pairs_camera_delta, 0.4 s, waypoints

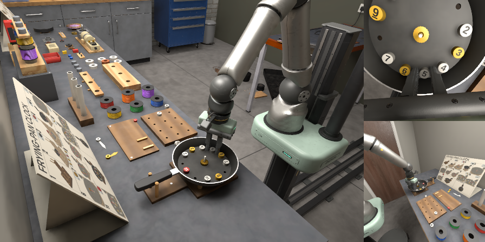R 103 91 844, -6 82 57, -89 -31 35, 22. Camera 600, 6 -82 -57

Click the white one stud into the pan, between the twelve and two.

position x=-8 y=-36 z=-10 rotation rx=-0.1 ry=+0.9 rz=+0.8 grip=+8
